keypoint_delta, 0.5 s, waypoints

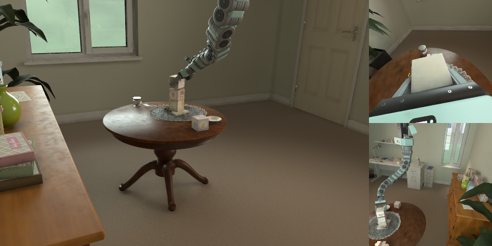R -49 498 2280, -63 65 44, 57 0 82, 81. Base. Camera 1233, 1 33 95, 100 -3 0

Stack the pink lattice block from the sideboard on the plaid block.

R499510499505500507500499497 B500500500
